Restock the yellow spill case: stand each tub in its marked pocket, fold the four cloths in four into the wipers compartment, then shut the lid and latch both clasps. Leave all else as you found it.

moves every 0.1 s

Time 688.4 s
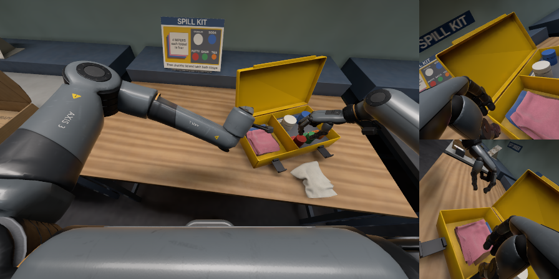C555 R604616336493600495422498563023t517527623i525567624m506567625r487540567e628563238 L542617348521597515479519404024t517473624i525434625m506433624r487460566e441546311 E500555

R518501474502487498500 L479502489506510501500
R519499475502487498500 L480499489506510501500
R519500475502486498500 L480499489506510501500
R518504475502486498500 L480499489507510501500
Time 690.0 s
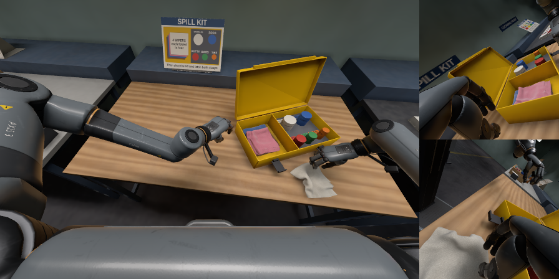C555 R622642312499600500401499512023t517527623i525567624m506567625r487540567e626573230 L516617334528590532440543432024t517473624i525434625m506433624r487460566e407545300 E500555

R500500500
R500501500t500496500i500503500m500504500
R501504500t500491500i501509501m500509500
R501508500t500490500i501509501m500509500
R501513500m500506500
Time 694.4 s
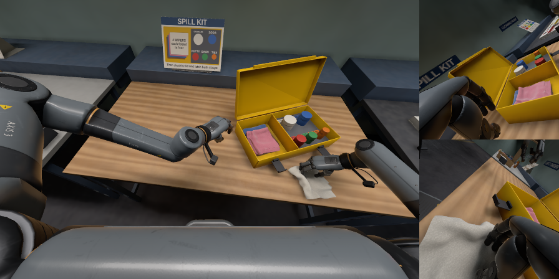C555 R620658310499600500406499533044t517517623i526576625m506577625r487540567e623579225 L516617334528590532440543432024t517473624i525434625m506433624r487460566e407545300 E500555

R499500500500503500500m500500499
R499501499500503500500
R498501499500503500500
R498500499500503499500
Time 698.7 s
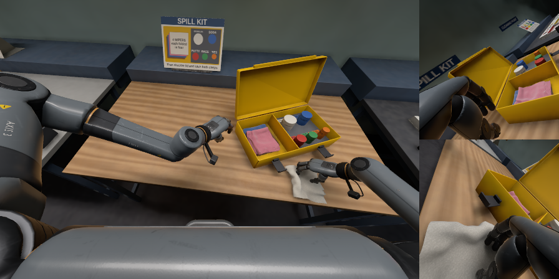C555 R614658306499600500429499570044t517517623i526577624m506577624r487540567e622575211 L516617334528590532440543432024t517473624i525434625m506433624r487460566e407545300 E500555

R498501499500503500500
R498501499500503500500
R498500499500503500500
R498500499500503499500
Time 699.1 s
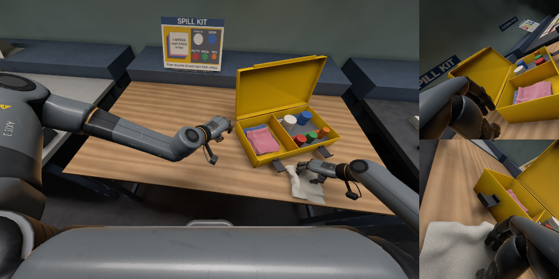C555 R613658306499600501432499573044t517517623i526577624m506577624r487540567e622574209 L516617334528590532440543432024t517473624i525434625m506433624r487460566e407545300 E500555

R499501499500503499500i500501501
R499501499500502500500
hold
hold
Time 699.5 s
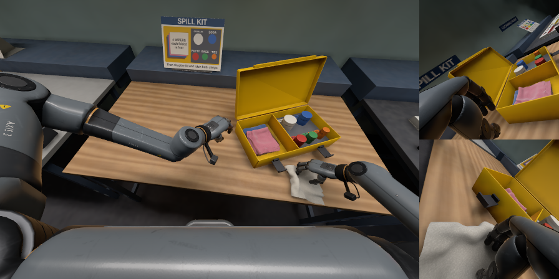C555 R613658305500600501434499575044t517517623i526577625m506577624r487540567e622574208 L516617334528590532440543432024t517473624i525434625m506433624r487460566e407545300 E500555

Rm500499501
hold
R500502500
R499503499500501500500
Ri500501500
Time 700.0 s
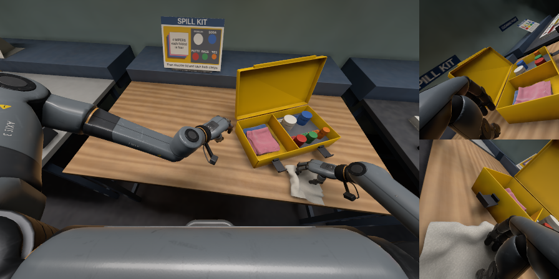C555 R613658306500600501435499576044t517517623i526577625m506576625r487540567e621574208 L516617334528590532440543432024t517473624i525434625m506433624r487460566e407545300 E500555

hold
Rm500500499
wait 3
R499502499499501500500
R499502499499503500500
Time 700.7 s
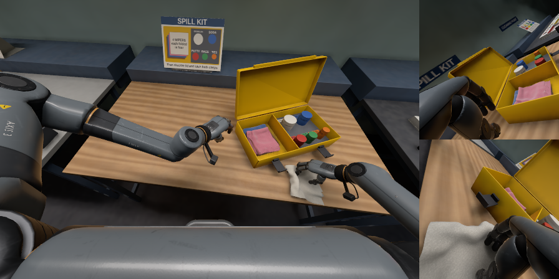C555 R613658305499600501436499577044t517517623i526577625m506577624r487540567e621574208 L516617334528590532440543432024t517473624i525434625m506433624r487460566e407545300 E500555

R498502498499505500500
R498502498500505500500
R497502498500505500500i500502500m500500501
R497502498500505500500
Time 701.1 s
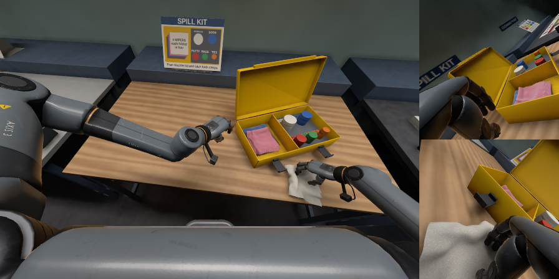C555 R612658305499600501441499581044t517517623i526577625m506577624r487540567e621573206 L516617334528590532440543432024t517473624i525434625m506433624r487460566e407545300 E500555

R498502498499505500500
R498502498499506500500
R498502498500506500500
R498502498500505500500
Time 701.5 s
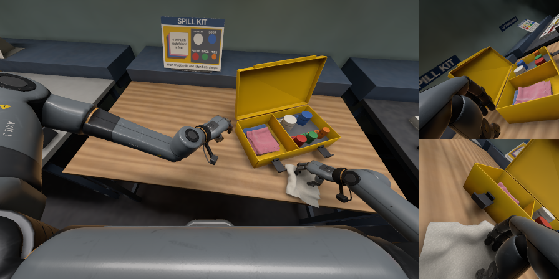C555 R611658304499600501448499585044t517517623i526577625m506577625r487540567e620573204 L516617334528590532440543432024t517473624i525434625m506433624r487460566e407545300 E500555

R498502498499505499500
R497502498499505500500m500500499
R498502498500506500500i500501500
R498502498500506500500e498500496
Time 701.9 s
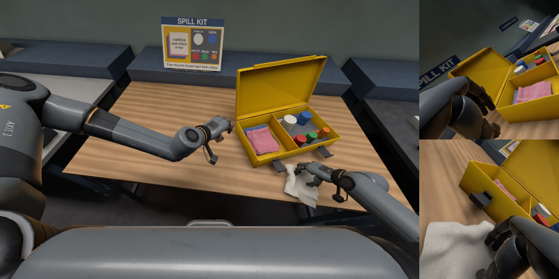C555 R610658304500600501456499590044t517517623i526577625m506577624r487540567e619574202 L516617334528590532440543432024t517473624i525434625m506433624r487460566e407545300 E500555

R498502498499505500500
R498502498499505500500t500501501
R498502498500506500500
R498502498500506499500m500499500
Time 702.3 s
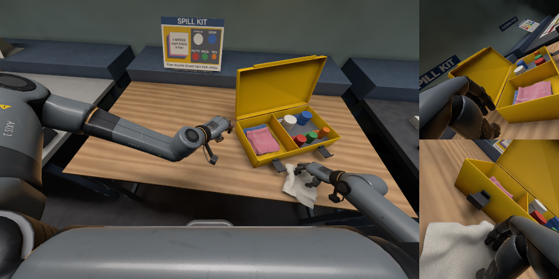C555 R610658303500600501463499593044t516517624i526577625m506578624r487540567e618574200 L516617334528590532440543432024t517473624i525434625m506433624r487460566e407545300 E500555

R498502498500505499500
R498502498500505500500t501500500
R498502498499506500500
R498502498499506500500t501499499
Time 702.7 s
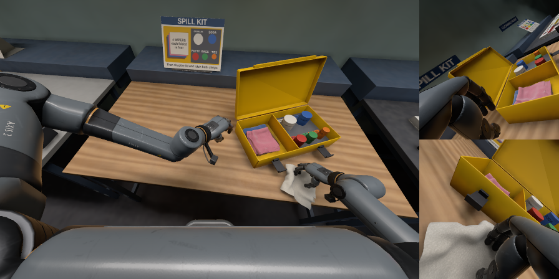C555 R609658303500600501471499596044t516517624i526577625m506577624r487540567e615577197 L516617334528590532440543432024t517473624i525434625m506433624r487460566e407545300 E500555

R498502498500505500500m500499501
R498502498500505500500i500500501
R498502498500506500500i500500501m500498501
R498502498499506500500i500499500
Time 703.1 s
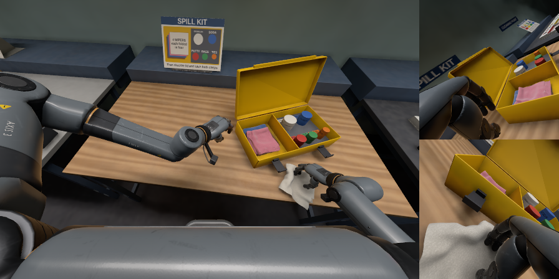C555 R608658302500600502478499597044t517517623i526577625m506577625r487540567e611581194 L516617334528590532440543432024t517473624i525434625m506433624r487460566e407545300 E500555

R498502498499505500500i500500499
R498503498499505500500m500499499
R498503497500506500500
R498502497500506500500
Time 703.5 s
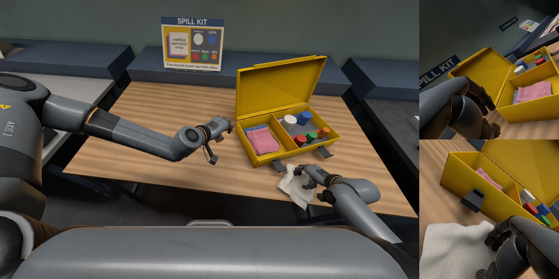C555 R607658302500600502486498599044t517516623i526577624m506577625r487540567e607585192 L516617334528590532440543432024t517473624i525434625m506433624r487460566e407545300 E500555

R498502498499505500500
R499502499499503500500
R499502499499502500500i500501501
hold
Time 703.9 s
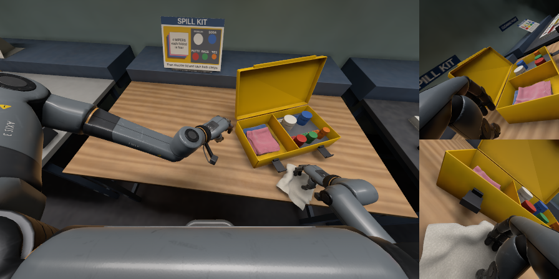C555 R607658301500600501491499600044t517516623i526577624m506577624r487540567e605587191 L516617334528590532440543432024t517473624i525434625m506433624r487460566e407545300 E500555

R500502499
Rt500500501
hold
R500502499500501500500
R499502498500503500500
R499502497499504500500i500501500
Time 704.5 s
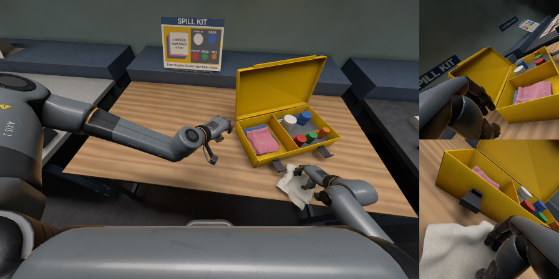C555 R606658301500600502493498600043t517517624i526577625m506577624r487540567e603588190 L516617334528590532440543432024t517473624i525434625m506433624r487460566e407545300 E500555

R498502496499505500500m500500501
R498502496499505500500t500500499m500500501
R498502496500506500500m500500499
R498502496500506500500m500500499
